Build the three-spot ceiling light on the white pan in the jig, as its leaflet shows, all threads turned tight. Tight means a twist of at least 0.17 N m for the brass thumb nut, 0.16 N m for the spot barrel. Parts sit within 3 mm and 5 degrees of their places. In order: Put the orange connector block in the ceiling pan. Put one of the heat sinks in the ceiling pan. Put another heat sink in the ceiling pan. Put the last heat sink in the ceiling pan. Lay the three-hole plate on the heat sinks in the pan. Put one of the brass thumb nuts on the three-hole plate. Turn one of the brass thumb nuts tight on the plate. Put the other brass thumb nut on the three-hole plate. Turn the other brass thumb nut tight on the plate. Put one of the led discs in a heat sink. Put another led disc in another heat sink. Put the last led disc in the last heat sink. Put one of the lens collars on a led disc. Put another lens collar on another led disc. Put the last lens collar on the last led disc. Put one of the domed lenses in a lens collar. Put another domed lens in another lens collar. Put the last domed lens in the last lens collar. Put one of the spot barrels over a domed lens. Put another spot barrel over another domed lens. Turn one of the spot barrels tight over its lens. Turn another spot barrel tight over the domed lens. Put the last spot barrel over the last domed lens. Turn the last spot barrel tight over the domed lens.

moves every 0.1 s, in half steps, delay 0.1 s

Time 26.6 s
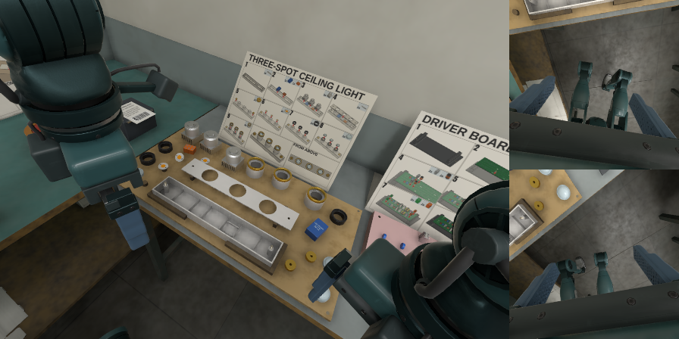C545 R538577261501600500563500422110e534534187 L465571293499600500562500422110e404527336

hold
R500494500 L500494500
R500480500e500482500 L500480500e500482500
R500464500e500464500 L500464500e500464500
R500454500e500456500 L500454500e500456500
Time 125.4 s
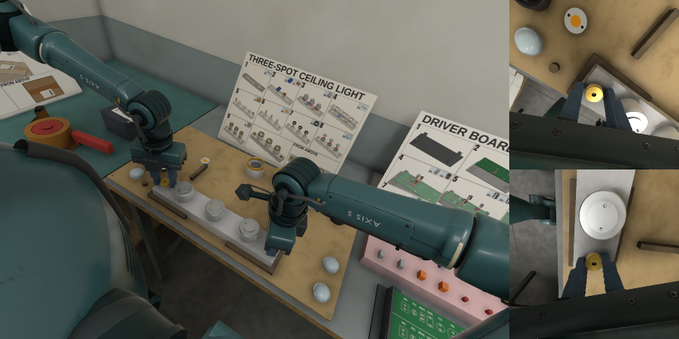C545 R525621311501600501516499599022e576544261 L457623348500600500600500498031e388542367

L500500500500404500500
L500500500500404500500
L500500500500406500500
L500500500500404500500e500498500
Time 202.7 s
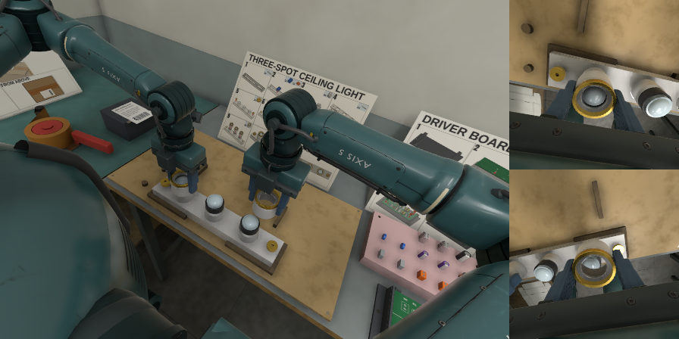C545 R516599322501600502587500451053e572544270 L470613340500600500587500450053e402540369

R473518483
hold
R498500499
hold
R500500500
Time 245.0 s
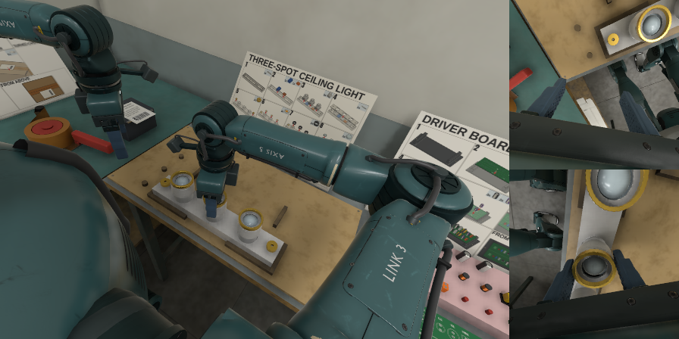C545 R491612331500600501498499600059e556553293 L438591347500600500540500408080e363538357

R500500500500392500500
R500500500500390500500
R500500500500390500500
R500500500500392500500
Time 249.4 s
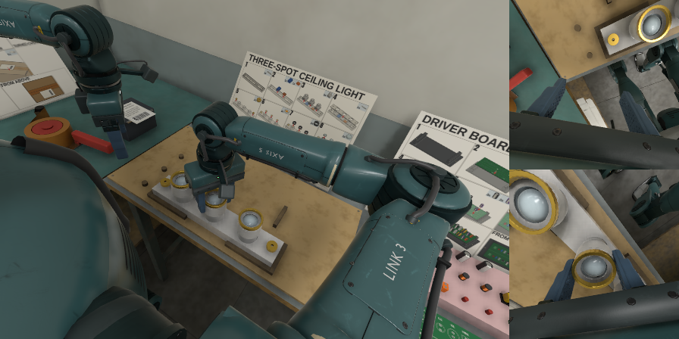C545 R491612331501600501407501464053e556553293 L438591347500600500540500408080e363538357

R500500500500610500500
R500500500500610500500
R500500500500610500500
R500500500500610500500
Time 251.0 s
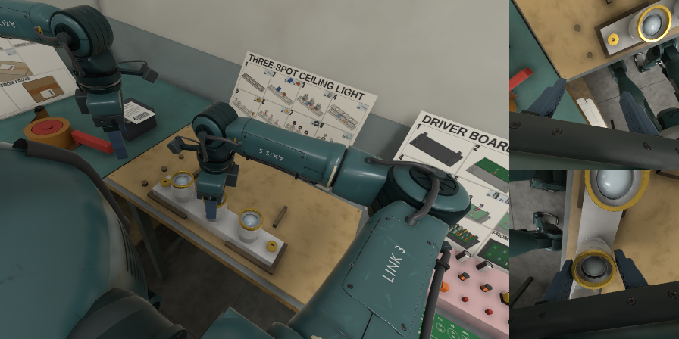C545 R491612331500600501498499600060e556554293 L438591347500600500540500408080e363538357

R500500500500392500500
R500500500500390500500
R500500500500390500500
R500500500500390500500
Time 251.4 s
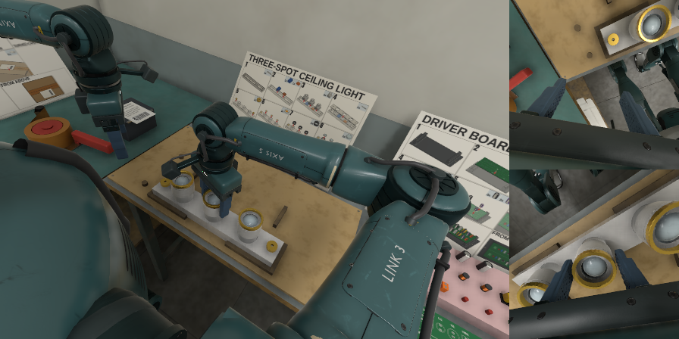C545 R491612331500600501425500567060e556553293 L438591347500600500540500408080e363538357

R500500500500390500500e499494502
R500500500500390500500
R500500500500390500500
R500500500500390500500
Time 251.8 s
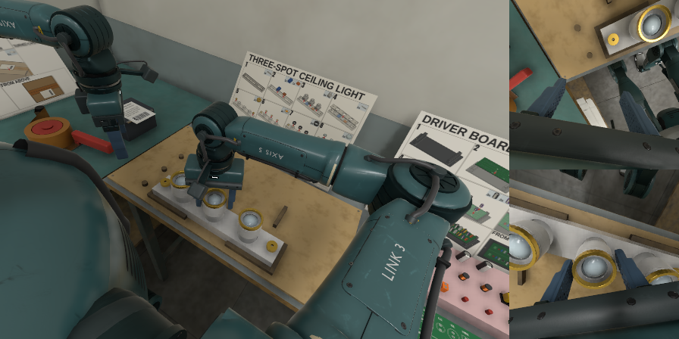C545 R491612331501600501401501489060e556553293 L438591347500600500540500408080e363538357

R500500500500392500500
R500500500500392500500
R500500500500392500500
R500500500500390500500e500494500
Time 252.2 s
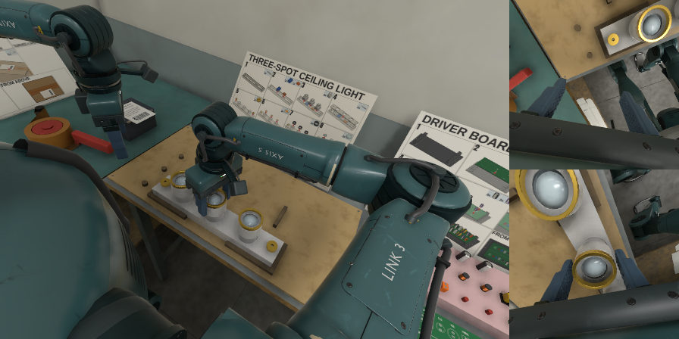C545 R491612331501600501442501419060e556553293 L438591347500600500540500408080e363538357

R500500500500390500500
R500500500500390500500
R500500500499392502500
R500500500499392502500
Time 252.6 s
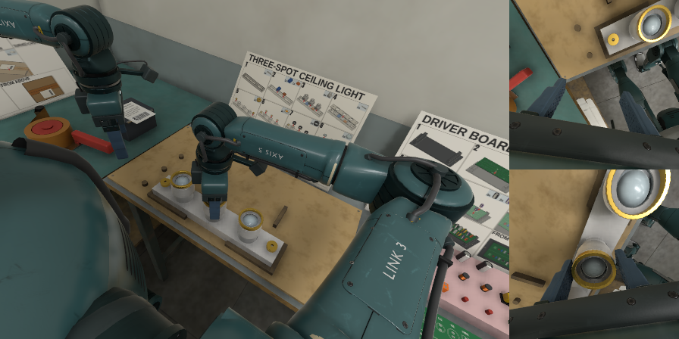C545 R491612331501600501522501402060e556552293 L438591347500600500540500408080e363538357

R500500500500390500500
R500500500501390498500
R500500500500390500500
R500500500500390500500
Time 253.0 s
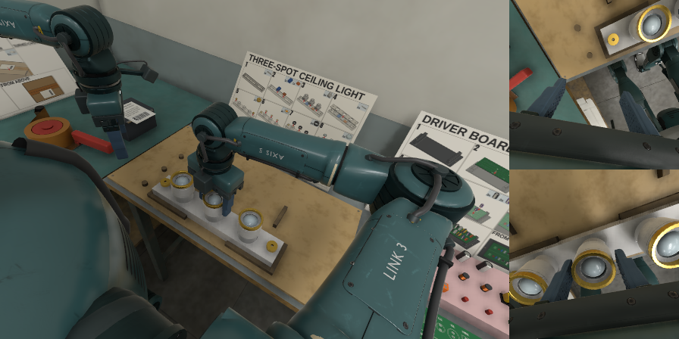C545 R491612330501600501587500451060e556552293 L438591347500600500540500408080e363538357

R500500500500392500500
R500500500500392500500e496492502
R500500500500392500500
R500500500500390500500
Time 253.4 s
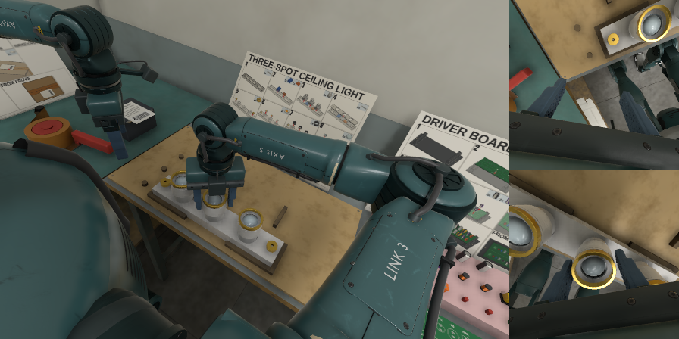C545 R491613331500600501595499531060e556551293 L438591347500600500540500408080e363538357

R500500500500406500491
R502500501500484500500
R502500501501566498500
R500500500501602498500
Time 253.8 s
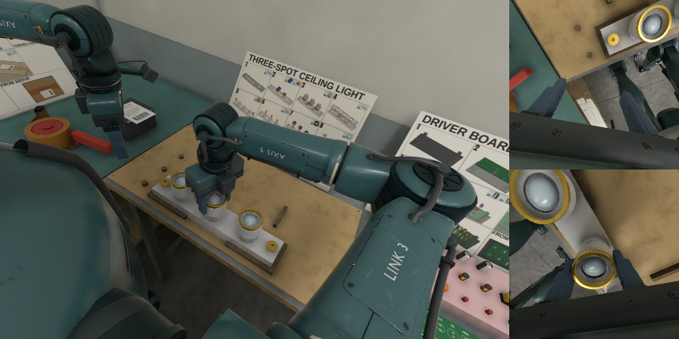C545 R491613331500600501579499562054e556551293 L438591347500600500540500408080e363538357

R502500501500610500500
R502500501500610500497
R502500501500610500500e500496500
R502500501500610500500
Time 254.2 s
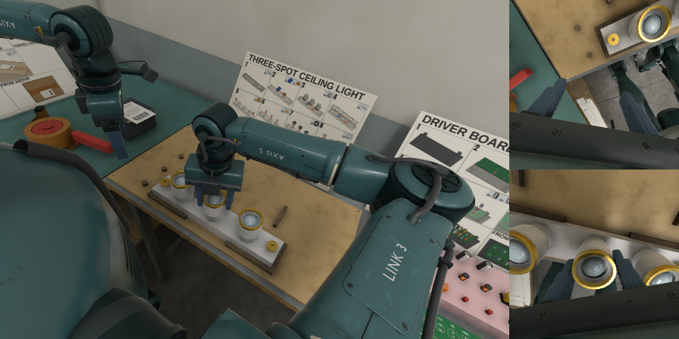C545 R491613331500600501599500484054e556552293 L438591347500600500540500408080e363538357

R502500501500610500500
R500500500500610500500
R500500500500608500500
R500500500500608500500
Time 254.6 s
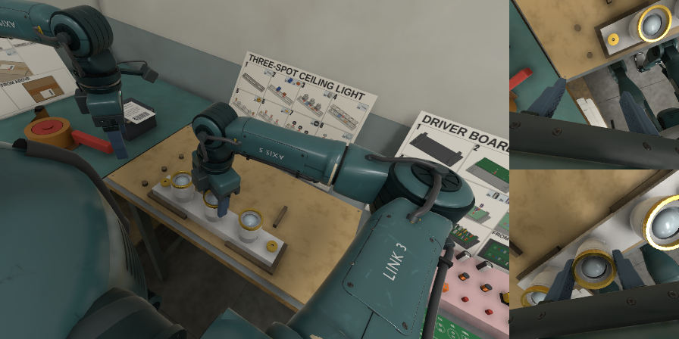C545 R491613331500600501554501416054e556552293 L438591347500600500540500408080e363538357

R500500500500610500500
R500500500500610500500e501496498
R500500500500610500500
R500500500500608500500
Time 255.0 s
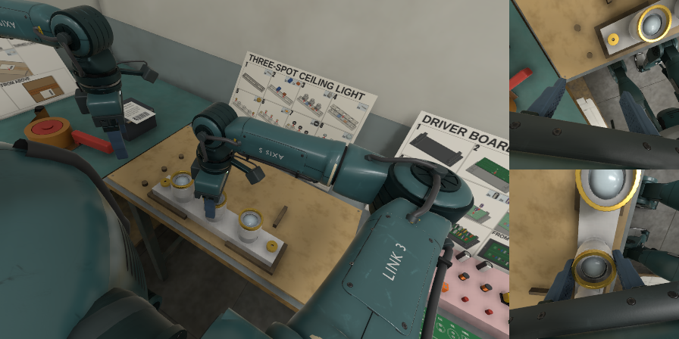C545 R491613331501600501474501404054e556552293 L438591347500600500540500408080e363538357

R500500500500610500500
R500500500500610500500
R500500500500610500500
R500500500500608500500
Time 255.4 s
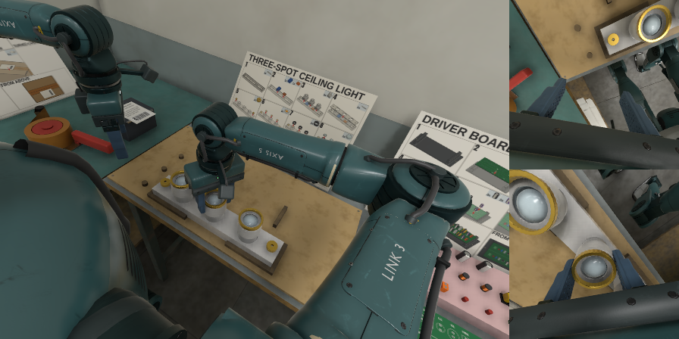C545 R491613331501600501411501455054e556553293 L438591347500600500540500408080e363538357

R501500498500610500500e500498500
R501500498500610500500
R500500500500610500500
R500500500500608500500
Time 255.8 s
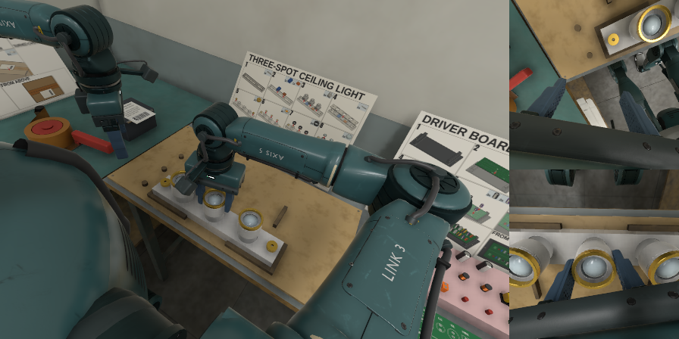C545 R491613331500600501407500536054e556553293 L438591347500600500540500408080e363538357

R500500500500610500500
R500500500500610500500
R500500500500610500500
R500500500500610500500e500498500
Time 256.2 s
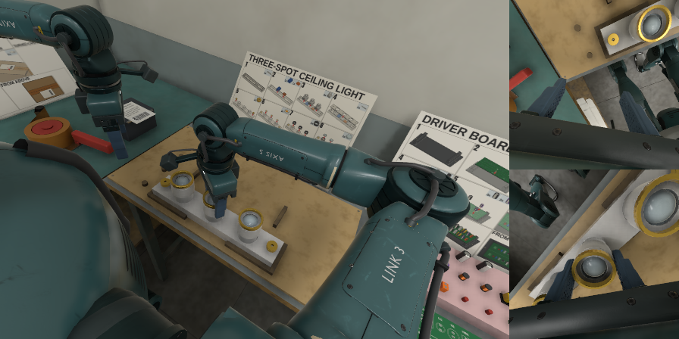C545 R491613331500600501464499593054e556554293 L438591347500600500540500408080e363538357

R500500500500602500500
R500500500500562500500
hold
R500500500500504500500
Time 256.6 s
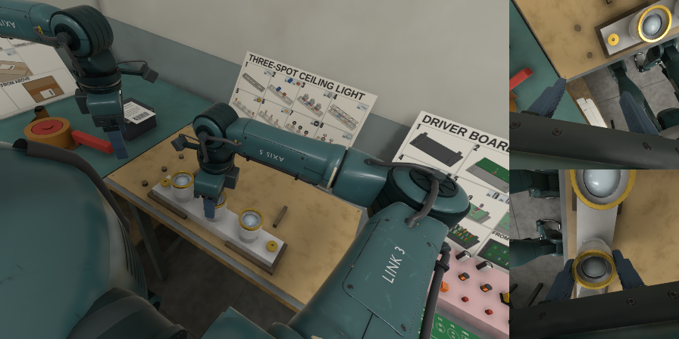C545 R491613331500600501522499597054e556554293 L438591347500600500540500408080e363538357

hold
hold
R500500500501454498507
R500500500501410498500
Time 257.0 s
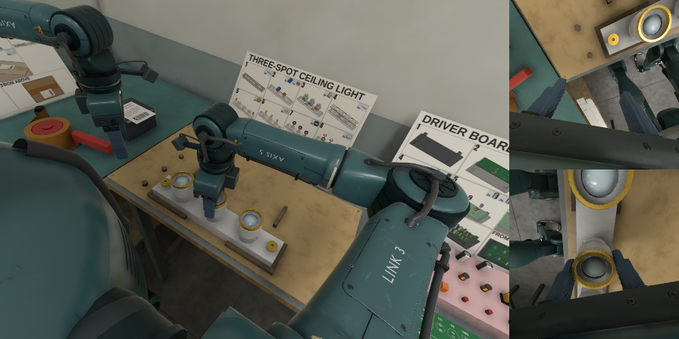C545 R491613331500600501519499598054e556554293 L438591347500600500540500408080e363538357

R500500500500394500500
R500500500500394500500
R500500500500394500500
R500500500500396500500
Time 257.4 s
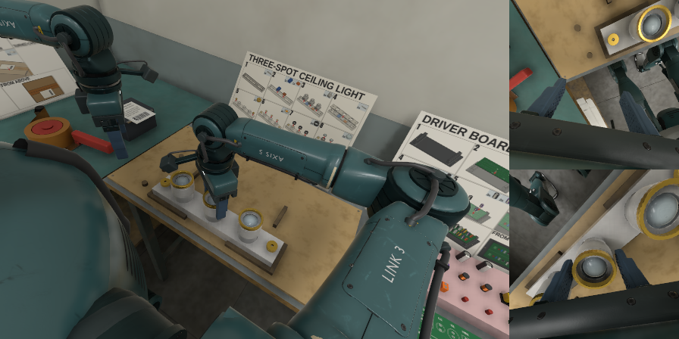C545 R491613331500600501443499582061e556554293 L438591347500600500540500408080e363538357

R500500500500394500500
R500500500500396500500e499492502
R500500500500396500500
R500500500500394500500
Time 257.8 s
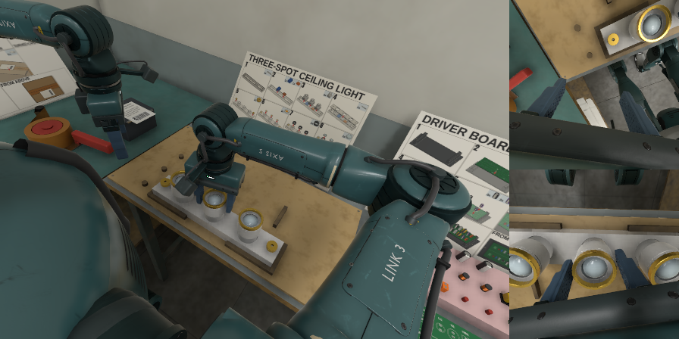C545 R491613331500600501401500516061e556553293 L438591347500600500540500408080e363538357

R500500500500394500500
R500500500500396500500
R500500500500394500500
R500500500500394500500
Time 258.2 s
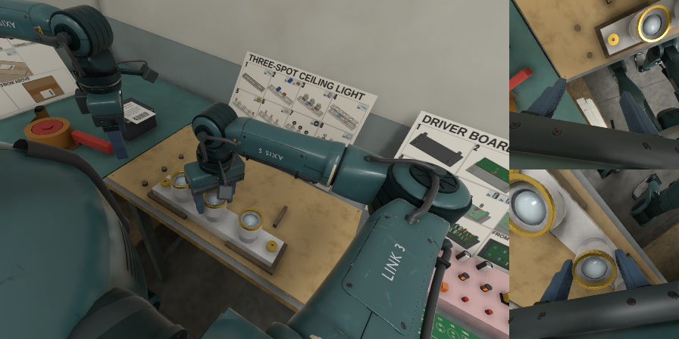C545 R491613331501600501420501440061e556553293 L438591347500600500540500408080e363538357

R500500500500394500500
R500500500500396500500
R500500500500396500500e500494500
R500500500500394500500
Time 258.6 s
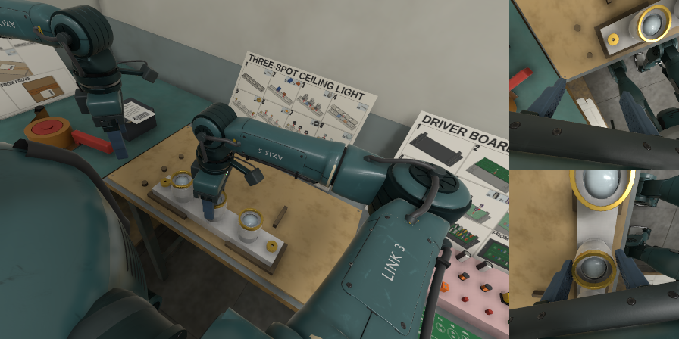C545 R491613331501600501488501401061e556553293 L438591347500600500540500408080e363538357

R500500500500394500500
R500500500500408500460
R500500500500480500460
R500500500500558500460
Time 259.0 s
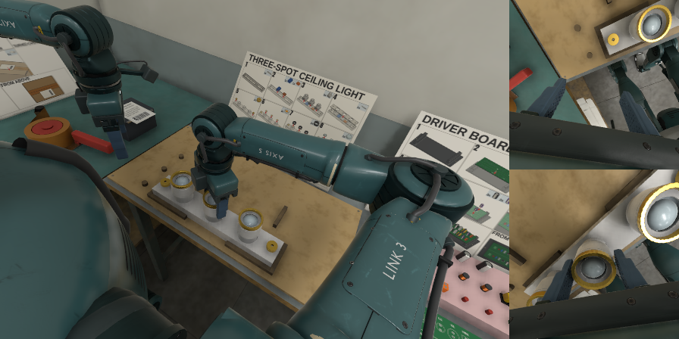C545 R491613331501600501553501415054e556552293 L438591347500600500540500408080e363538357

R500500500499592502490
R500500500499596502490
R500502500500598500490e502498501
R500502500500596500500
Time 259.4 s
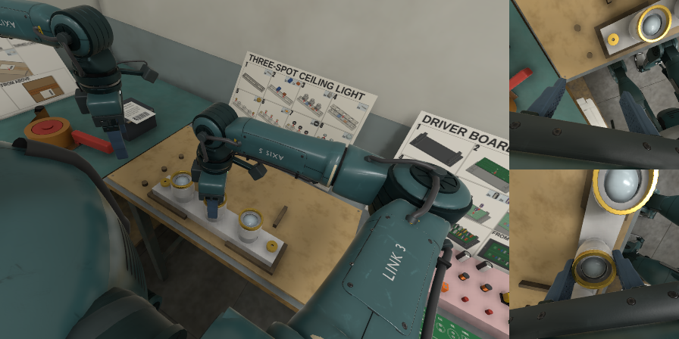C545 R491613331501600501489501401053e556553293 L438591347500600500540500408080e363538357

R500500500500598500500
R500500500500596500500
R500502500500596500500
R500502500500596500500
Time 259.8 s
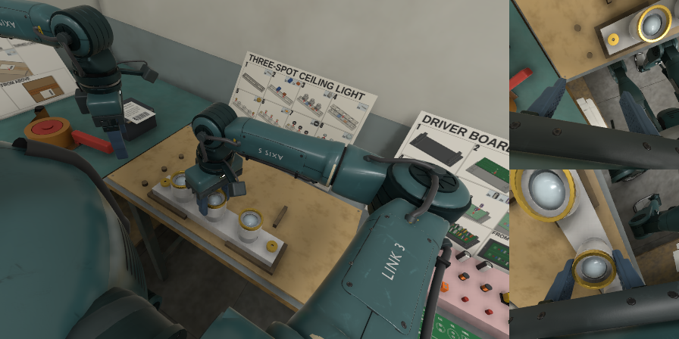C545 R491613331501600501425501434053e556553293 L438591347500600500540500408080e363538357

R500500500502598501500e504498498
R500500500502598501500
R500502500500598500500
R500502500500596500500
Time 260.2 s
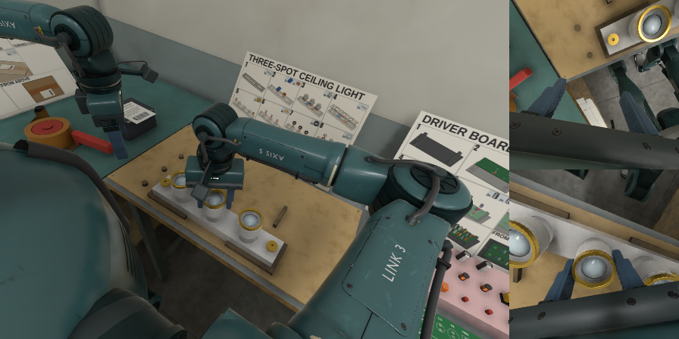C545 R491613330500600501400500502053e556553293 L438591347500600500540500408080e363538357

R500502500500596500500
R502502501500594500500
R500502500500582500500
R500500500500566500500
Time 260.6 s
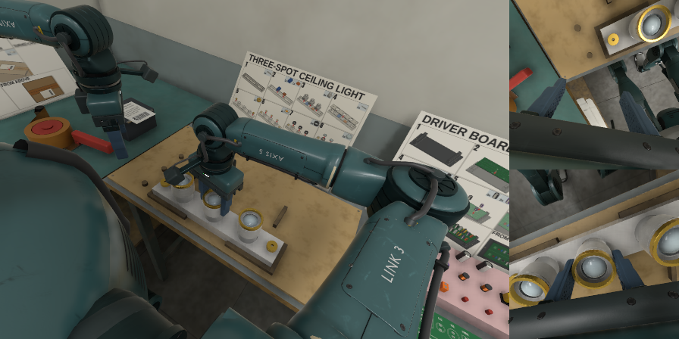C545 R491613331500600501430500572053e556554293 L438591347500600500540500408080e363538357

R502500501500550500500
R500500500500538500500
R502500501501530498500e499492502
R502500501500522500500
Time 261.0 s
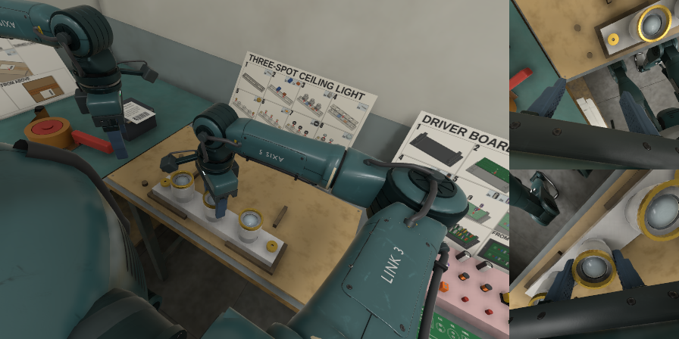C545 R491613330500600501452499588054e556554293 L438591347500600500540500408080e363538357

R502500501500514500500
hold
hold
R500500500500504500510
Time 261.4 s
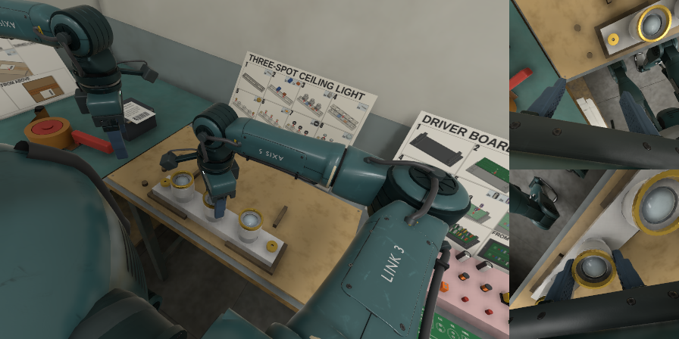C545 R491613331500600501458499591053e556553293 L438591347500600500540500408080e363539357

R500500500500504500508
hold
hold
R500498500
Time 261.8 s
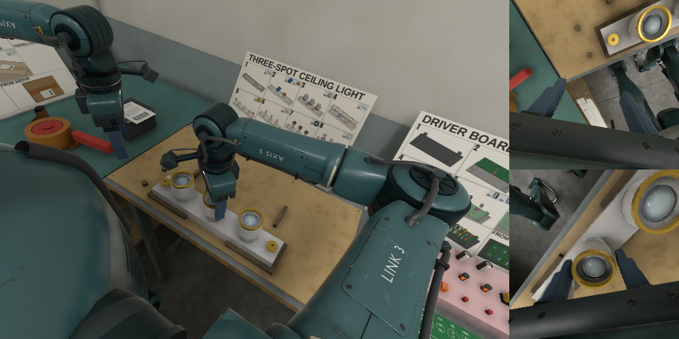C545 R491613331500600501459500591061e556553293 L438591347500600500540500408080e363539357

R500478500
R503454500
R517436497
R534428495500500500519
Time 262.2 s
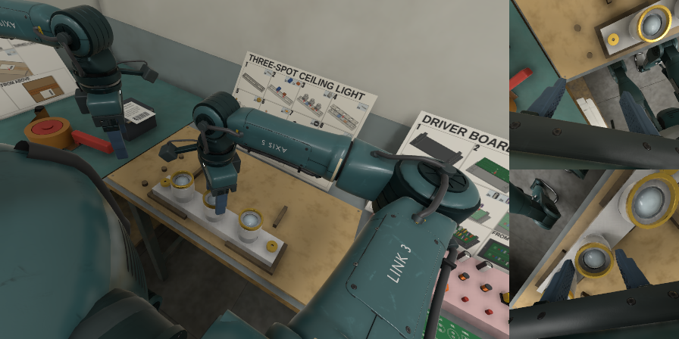C545 R491606330500600501459499591061e556551293 L438591347500600500540500408080e363539357

R553434492
R569442491
R577452490500500500500
R578464488
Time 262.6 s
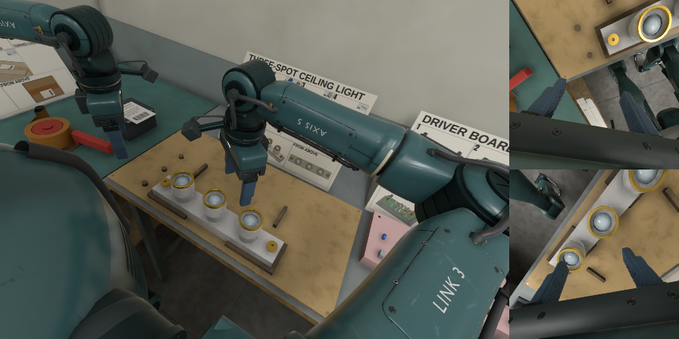C545 R504592329500600501459499591080e563544284 L438591347500600500540500408080e363539357

R564486490
R546502494
R525506496
hold
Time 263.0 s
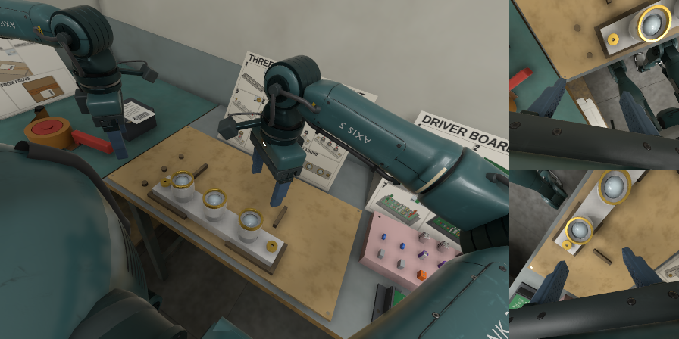C545 R517589327500600501460499591080e570543274 L438591347500600500540500408080e363539357

hold
hold
hold
hold
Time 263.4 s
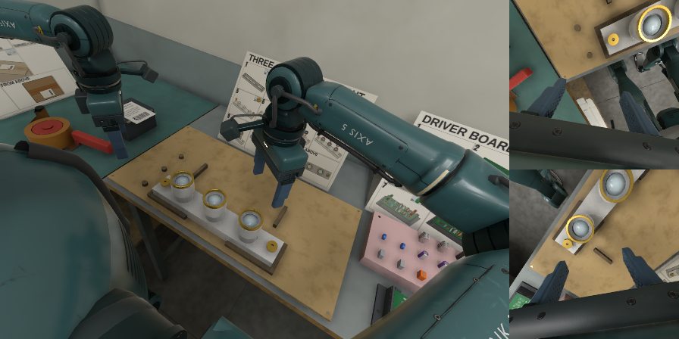C545 R517589326500600501459499591080e571544273 L438591347500600500540500408080e363539357

hold
hold
hold
hold
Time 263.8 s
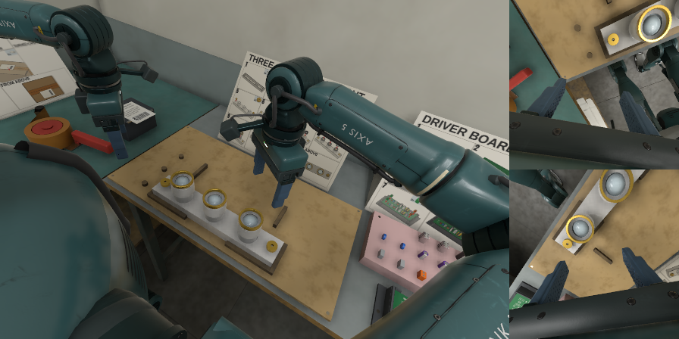C545 R517589326500600501459499591080e570544274 L438591347500600500540500408080e363539357

hold
hold
hold
hold
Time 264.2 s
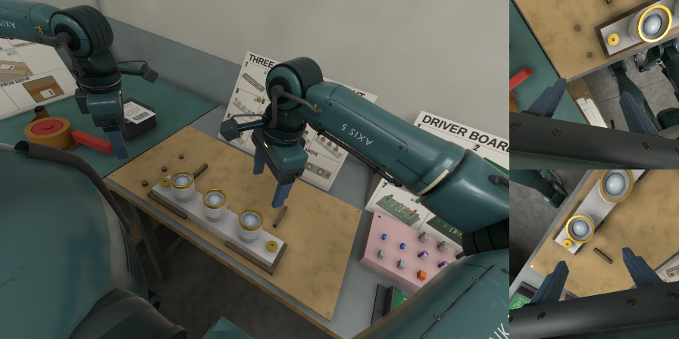C545 R517589326500600501459499591080e570544274 L438591347500600500540500408080e363539357

done
